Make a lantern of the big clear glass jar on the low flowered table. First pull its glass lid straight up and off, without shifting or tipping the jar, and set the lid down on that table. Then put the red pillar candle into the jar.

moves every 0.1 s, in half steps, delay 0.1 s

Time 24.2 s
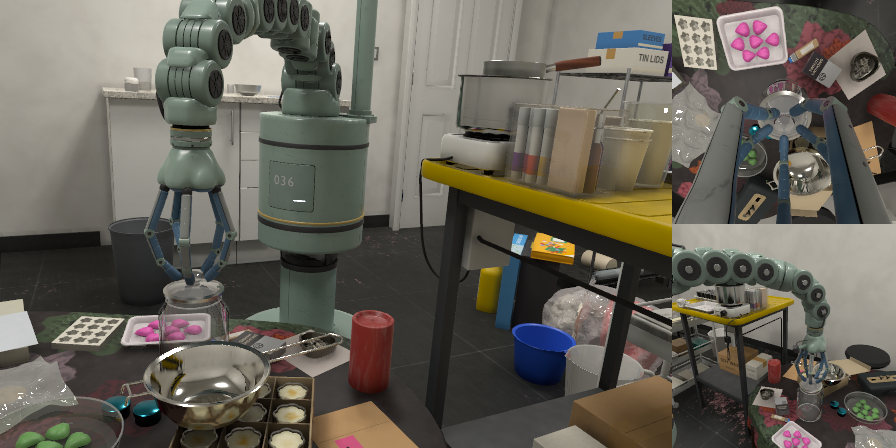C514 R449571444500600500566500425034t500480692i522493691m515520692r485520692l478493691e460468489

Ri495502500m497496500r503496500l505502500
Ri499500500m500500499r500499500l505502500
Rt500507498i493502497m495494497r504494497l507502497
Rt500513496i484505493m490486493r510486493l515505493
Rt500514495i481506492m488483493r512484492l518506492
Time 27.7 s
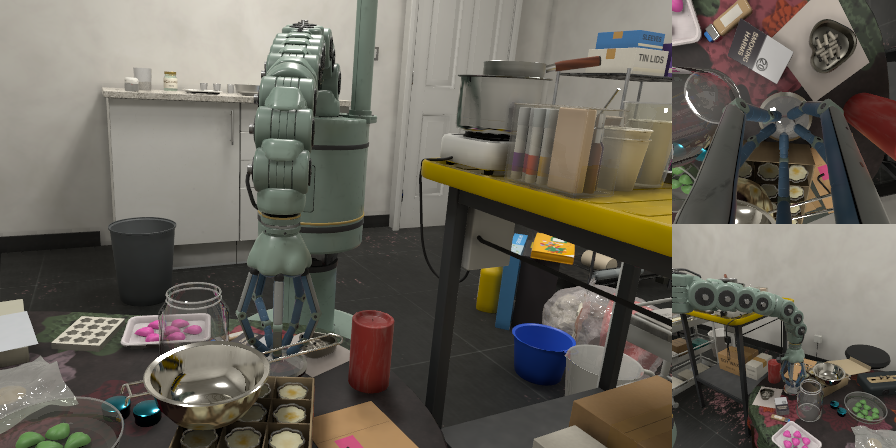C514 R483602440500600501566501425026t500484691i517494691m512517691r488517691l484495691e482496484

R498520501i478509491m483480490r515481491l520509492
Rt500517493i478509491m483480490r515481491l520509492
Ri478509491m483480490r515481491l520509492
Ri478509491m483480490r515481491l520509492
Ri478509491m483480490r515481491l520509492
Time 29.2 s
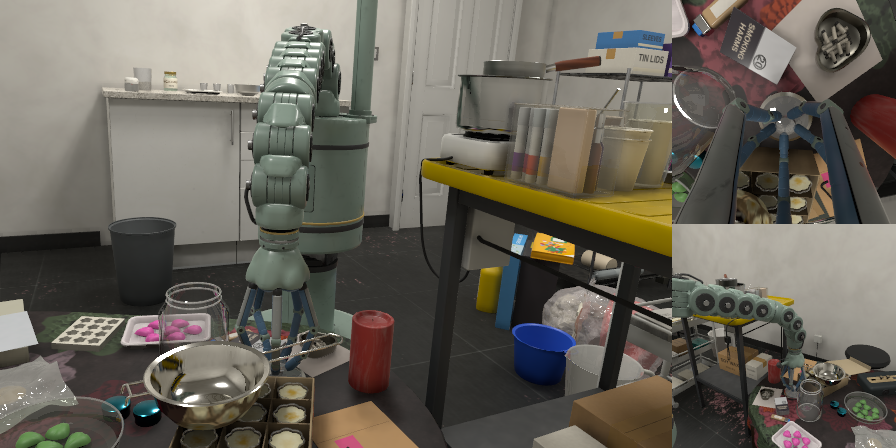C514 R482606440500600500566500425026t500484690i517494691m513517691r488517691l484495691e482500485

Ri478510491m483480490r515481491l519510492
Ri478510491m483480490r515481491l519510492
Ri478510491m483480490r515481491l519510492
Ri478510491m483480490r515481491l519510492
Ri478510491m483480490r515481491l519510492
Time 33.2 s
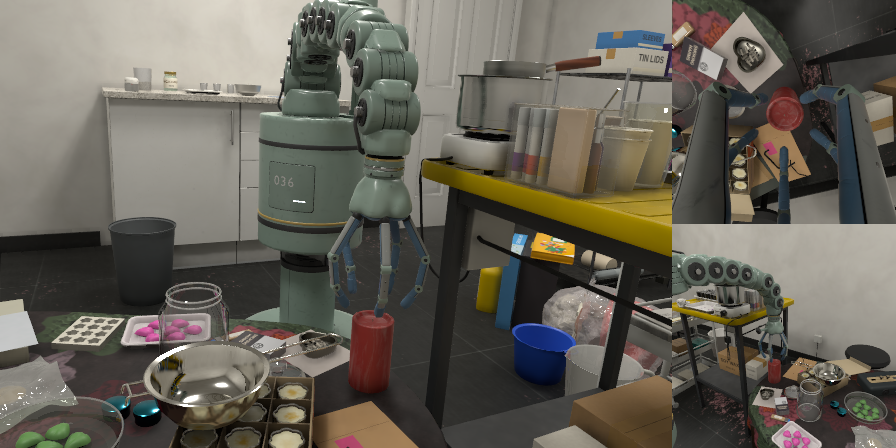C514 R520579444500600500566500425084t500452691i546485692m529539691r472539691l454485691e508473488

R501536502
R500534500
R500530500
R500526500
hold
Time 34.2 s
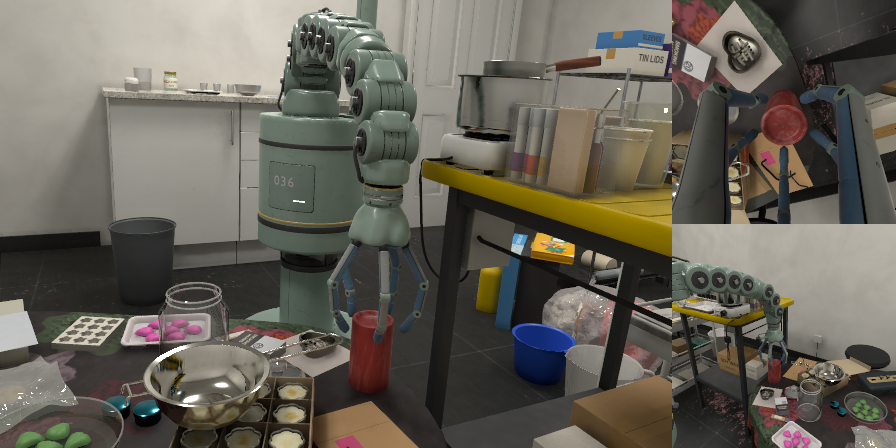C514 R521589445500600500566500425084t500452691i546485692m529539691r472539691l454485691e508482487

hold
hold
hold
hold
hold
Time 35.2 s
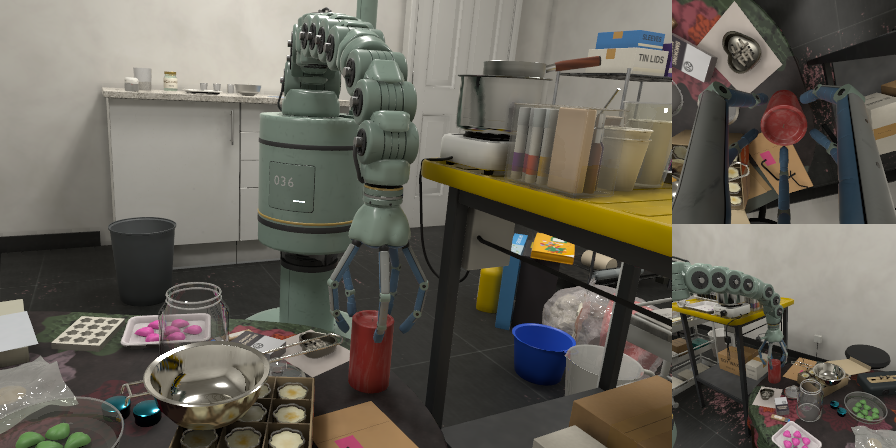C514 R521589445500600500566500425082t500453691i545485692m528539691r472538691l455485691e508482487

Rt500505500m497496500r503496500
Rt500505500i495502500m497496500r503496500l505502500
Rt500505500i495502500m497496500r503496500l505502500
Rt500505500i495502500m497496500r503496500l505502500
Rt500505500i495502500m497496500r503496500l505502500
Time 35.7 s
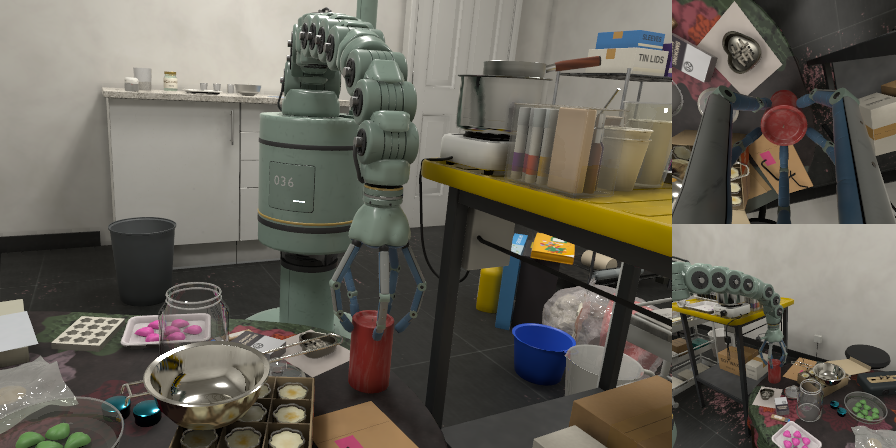C514 R521589445500600500566500425067t500461692i538488692m524533692r477532691l462488692e508482487

Rt500500499i499500500m497496500r503496500l501500500
Rt500503499i496501499m498497499r502497499l504501499
Rt500515496i480506494m489484495r511484495l519506495
Rt500526493i466511488m480473489r520473489l533511489
Rt500531490i460513485m476466485r524466485l540513485
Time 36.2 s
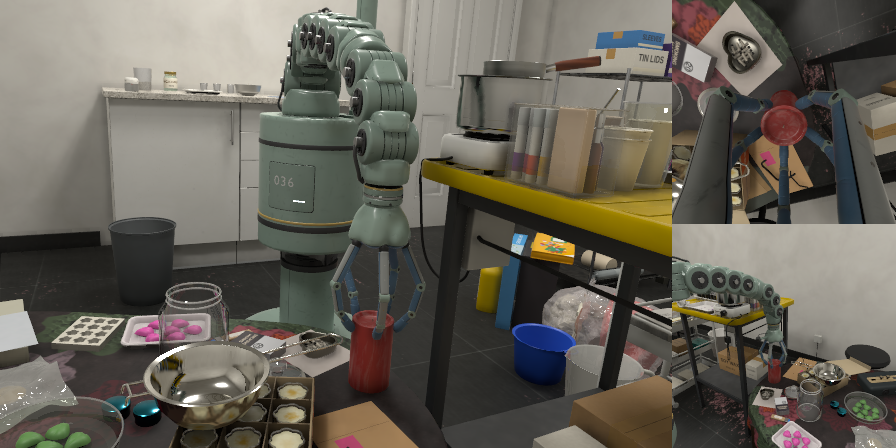C514 R521589445500600500566500425062t500463691i535488691m522530691r478530691l465488691e508482487

hold
hold
Rt500528491r523468486l540513485
hold
hold
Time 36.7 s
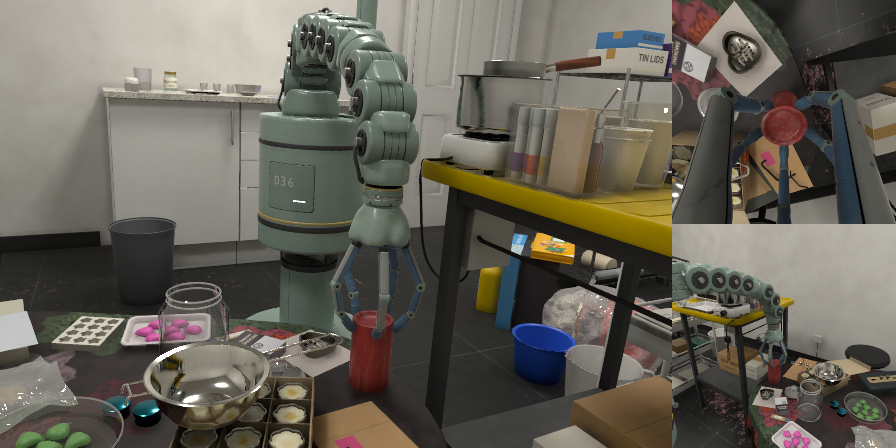C514 R521589445500600500566500425059t500465691i535489691m521529691r479529691l465489691e508482487

hold
hold
hold
hold
hold
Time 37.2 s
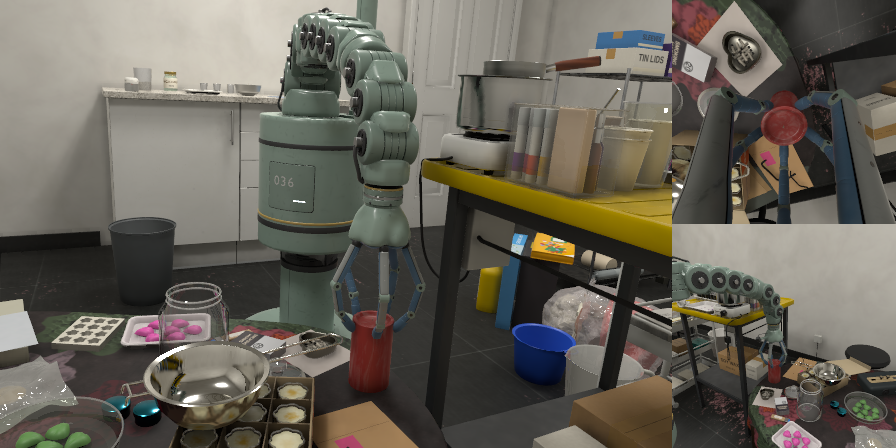C514 R521589445500600500566500425059t500465691i535489691m521529691r479529691l465489691e508482487

R499484498
R499466498
R500438500
R500414500
R494396499
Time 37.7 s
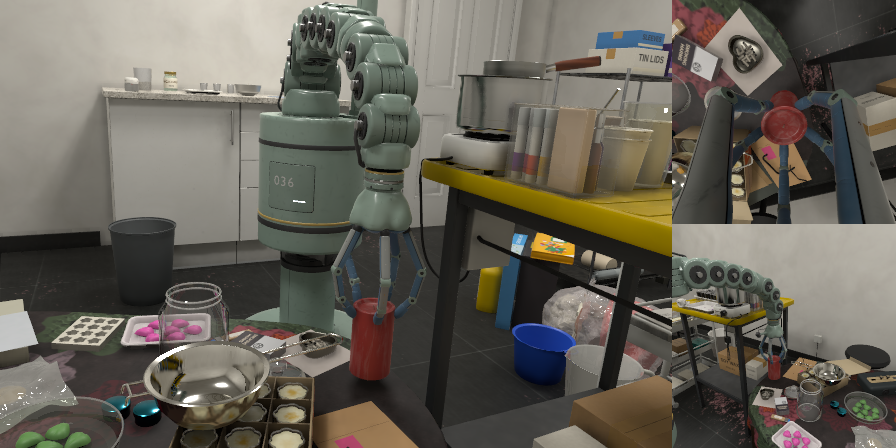C514 R521581445500600500566500425059t500465691i535489691m521529691r479529691l465489691e508477488

R489394498
R475394495
R460404498
R438416498
R424434498
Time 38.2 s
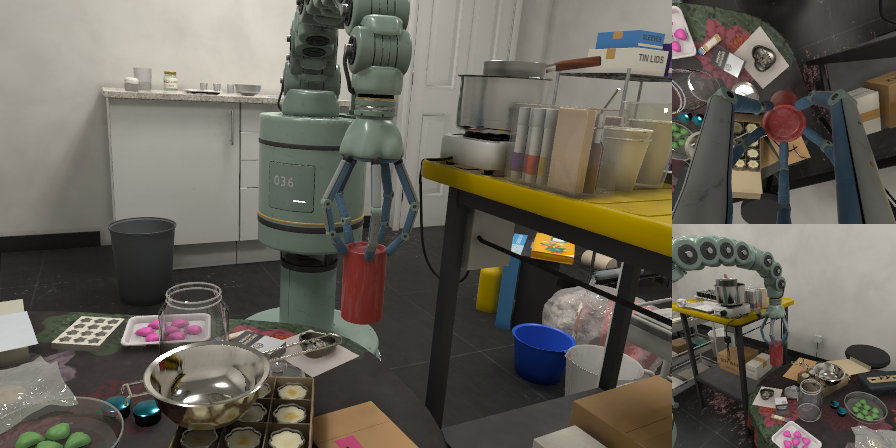C514 R512553445500600499566499425059t500465691i535489691m521529691r479529691l465489691e502453492

R407452497
R401468496
R397486497
R397494497
R395496498
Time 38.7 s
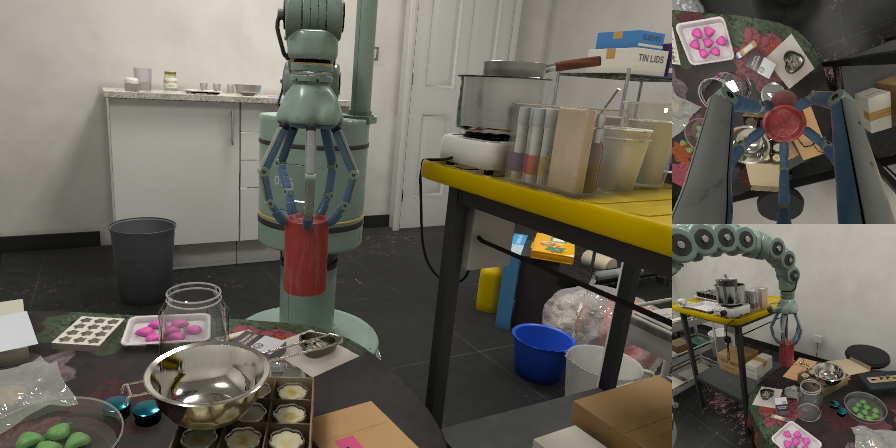C514 R490546444500600500566500425059t500465691i535489691m521529691r479529691l465489691e489448492

R395496498
R396498499
R396498499
R400498497
R410498498
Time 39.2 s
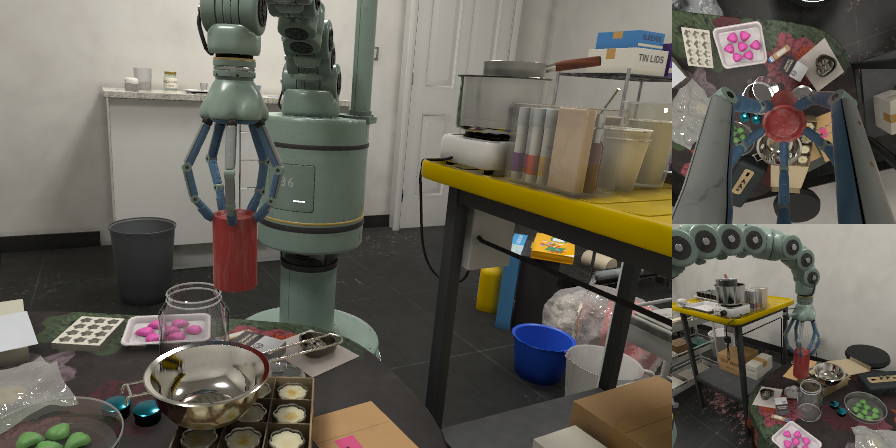C514 R462546444500600500566500425059t500465691i535489691m521529691r479529691l465489691e471449492

R431496498
R454498499
R477498498
hold
hold
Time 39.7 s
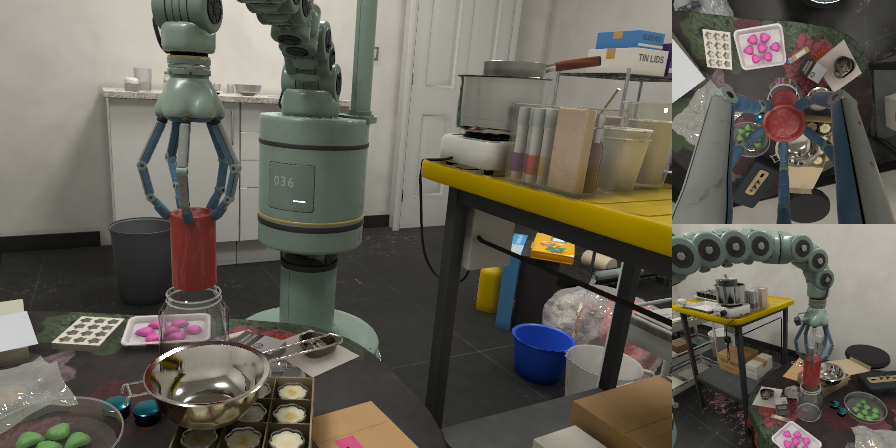C514 R448546444500600500566500425059t500465691i535489691m521529691r479529691l465489691e460452492

hold
hold
hold
hold
hold
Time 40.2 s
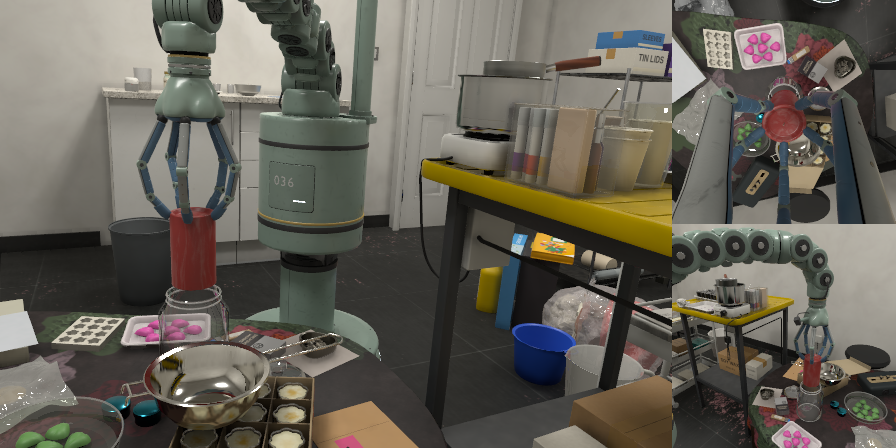C514 R449546444500600500566500425059t500465691i535489691m521529691r479529691l465489691e461452492

hold
hold
hold
R500508500
R500518500
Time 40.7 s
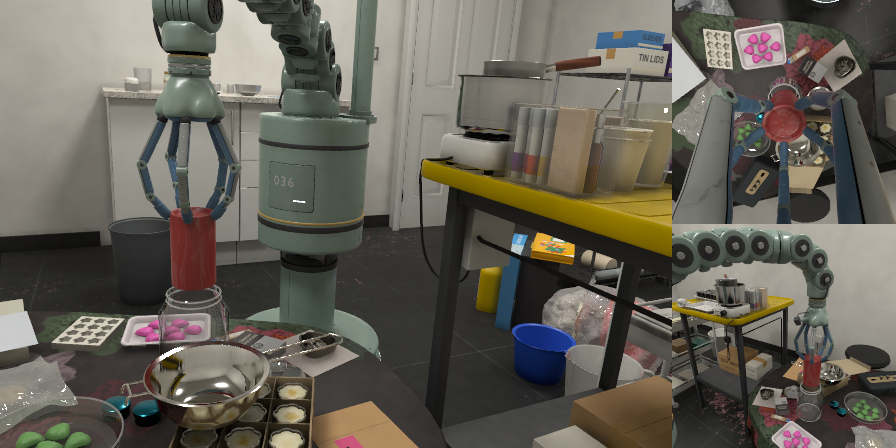C514 R449546444500600500566500425059t500465691i535489691m521529691r479529691l465489691e461452492

R500524500m477467485l540512484
R501524502
R501526502
R501530502
R500544500
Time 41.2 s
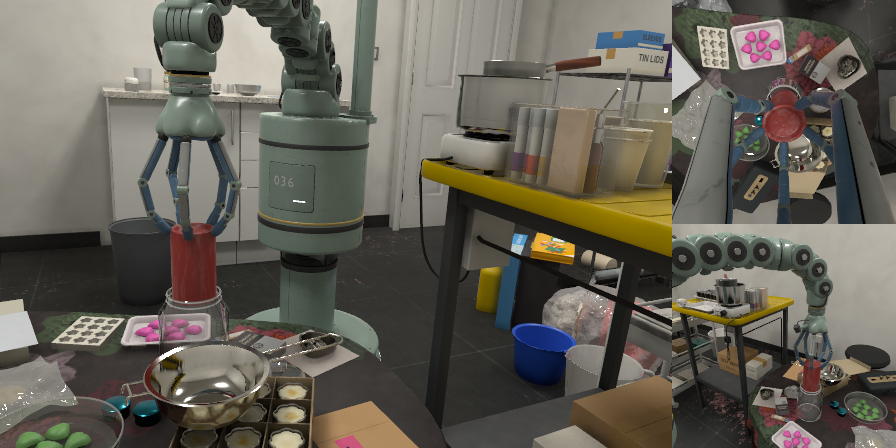C514 R449553444500600500566500425059t500465691i535489691m521529691r479529691l466489691e460456491

R500558500
R500568500
R501568502
R501562502
R500550500
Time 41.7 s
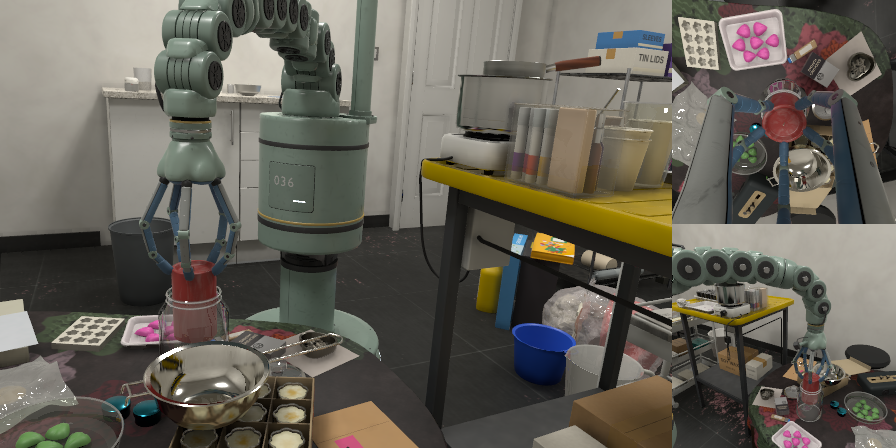C514 R449572444500600501566500425059t500465691i535489691m521529691r479529691l466489691e460469489

R500532500
R499518503
hold
R500500500
hold
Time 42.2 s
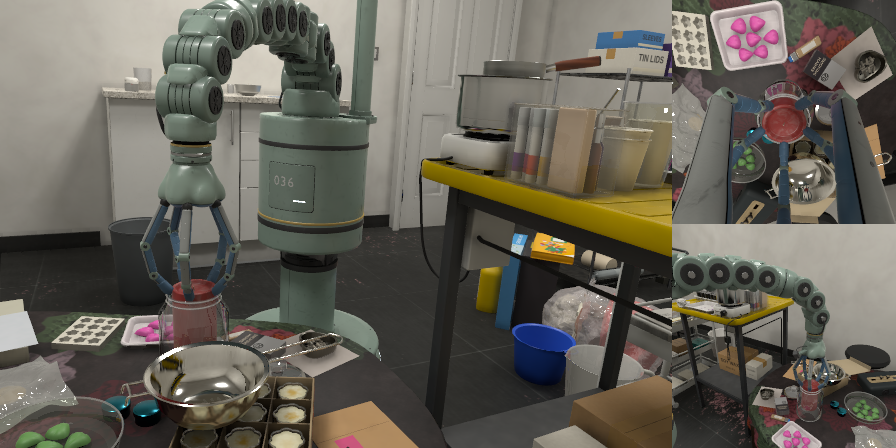C514 R449577444500600500566500425059t500465691i535489691m521529691r479529691l466489691e460473488

Rm477466485l540512484
Rt500527491m477466485l540512484
Rm477466485l540512484
Rm477467485l540512484
R500500500t500522494i468510490m482473490r519474490l532509489
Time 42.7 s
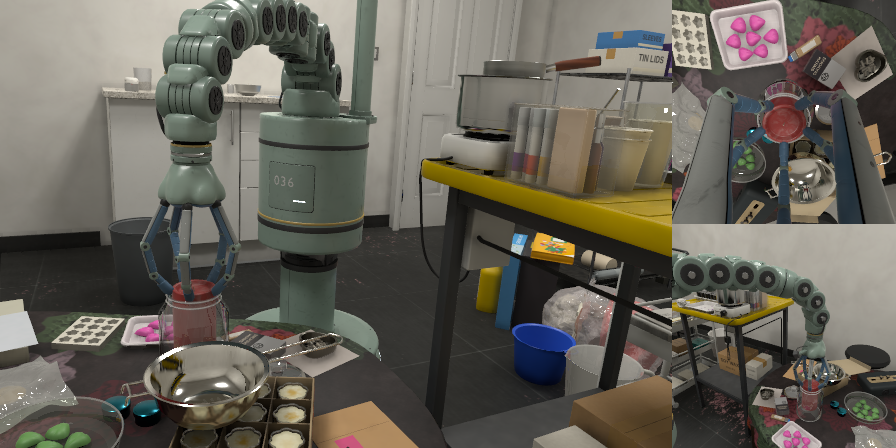C514 R449577444500600500566500425059t500465691i535489691m521529691r479529691l466489691e460473488

Rt500508498i487504497m493489497r507490497l513504497
R500496500t500499500i501500500m500501500r500501500l499500500
Rt500499500
R500496500t500499500i501500500m501501500r499501500l499500500
R501484502t500499500i501500500m501501500r499501500l499500500
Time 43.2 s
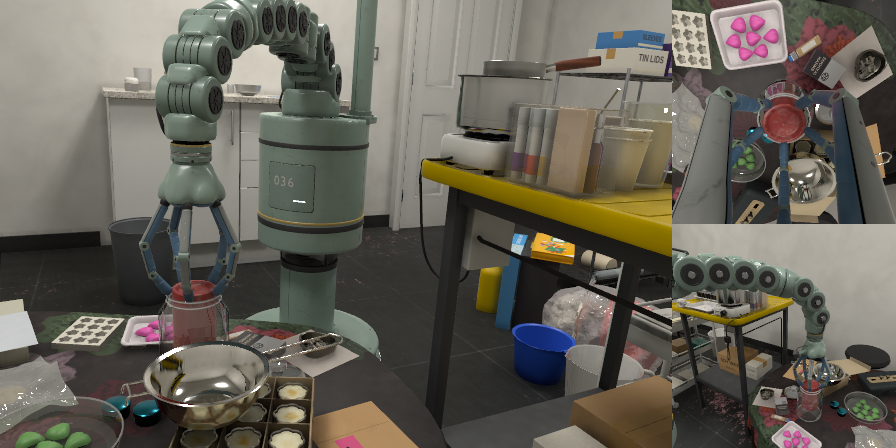C514 R449577444500600500566500425064t500462691i537488691m523531691r478531691l464488691e460473488

R501468502t500495500i505498500m503504500r497504500l495498500
R500444500t500489500i510497500m506509500r494509500l489497500
R499420498t500485500i514495500m509512500r491512500l485495500
R499408498t500483500i516495500m510514500r490514500l484495500
R500410500t500483500i517495500m510514500r490514500l484495500
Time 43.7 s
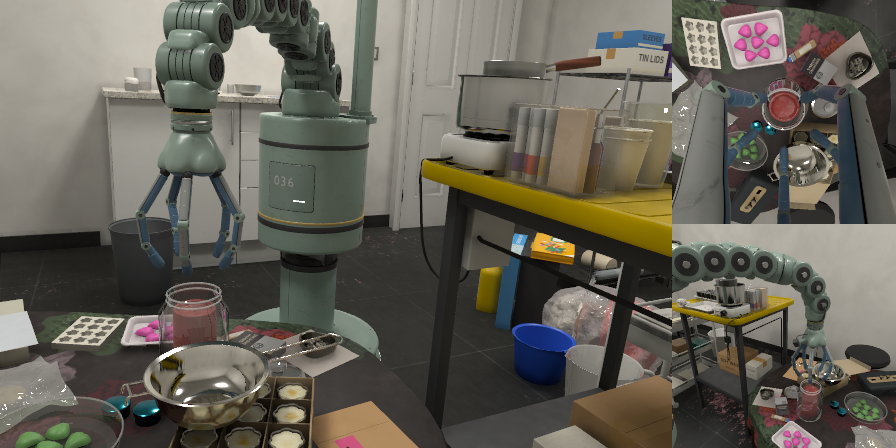C514 R449563444500600499566500425091t500448691i549484691m530542691r470542691l451484691e460464490

R499428498t500483500i517495500m510514500r490514500l484495500
R498450501t500487500i513496500m508511500r492511500l487496500
R500478500
R500492500
hold
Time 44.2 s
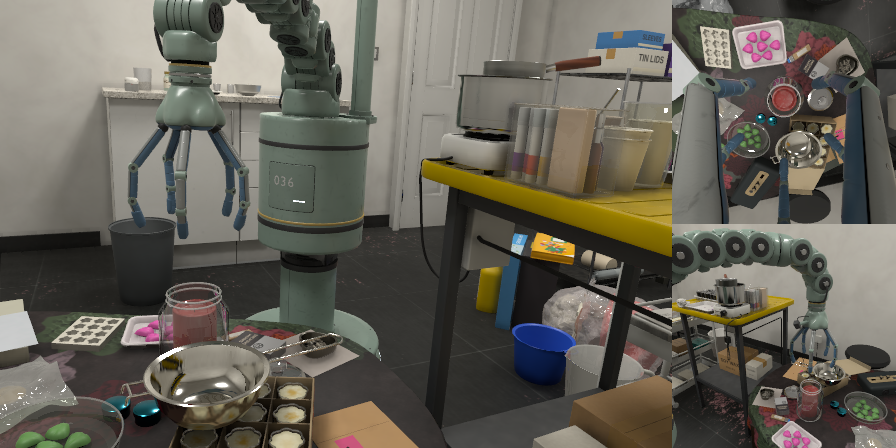C514 R449549444500600500566500425134t500426691i570477691m543560691r457559691l430477691e460454492

hold
hold
hold
hold
hold
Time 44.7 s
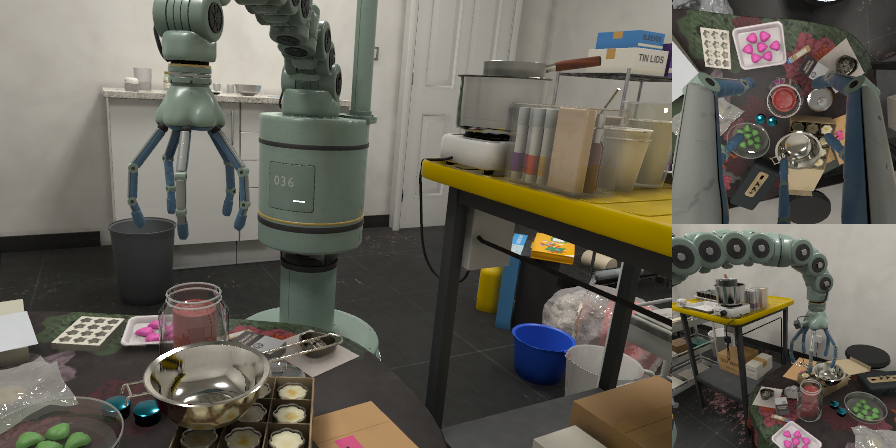C514 R449549444500600500566500425135t500426691i570477691m543560691r457559691l430477691e460454492

hold
hold
hold
hold
hold
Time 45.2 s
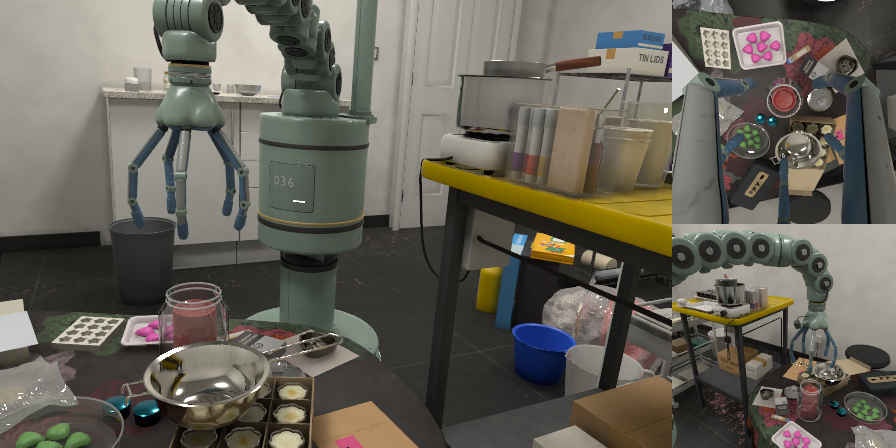C514 R449549444500600500566500425135t500426691i570477691m543560691r457559691l430477691e460454492

hold
hold
hold
hold
hold
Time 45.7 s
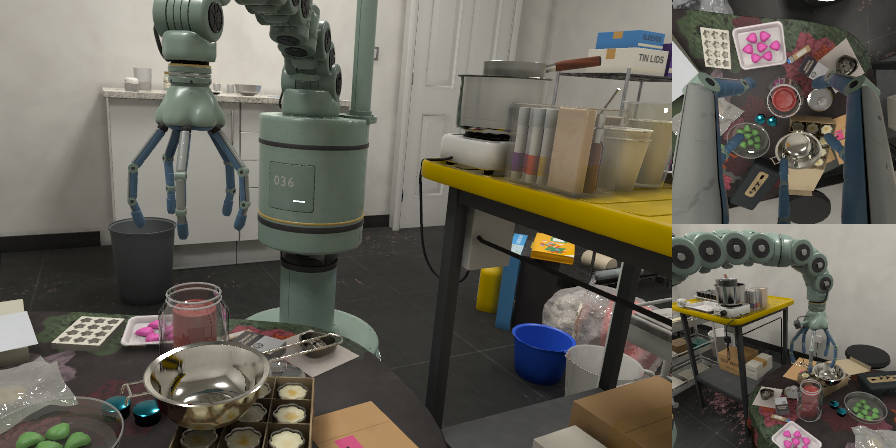C514 R449549444500600500566500425135t500426691i570477691m543560691r457559691l430477691e460454492

hold
hold
hold
hold
hold
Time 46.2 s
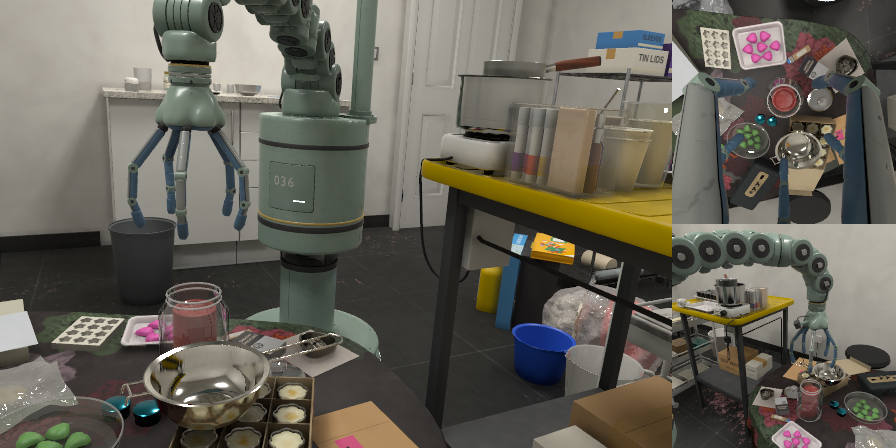C514 R449549444500600500566500425135t500426691i570477691m543560691r457559691l430477691e460454492

hold
hold
hold
hold
hold
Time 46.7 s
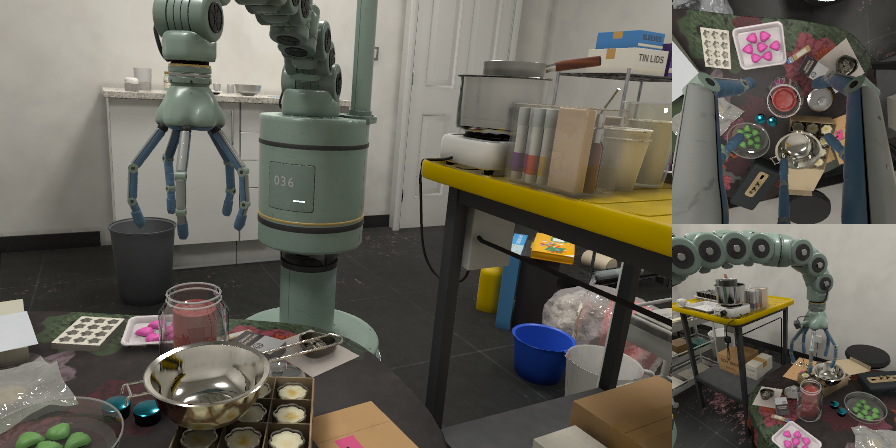C514 R449549444500600500566500425135t500426691i570477691m543560691r457559691l430477691e460454492

done
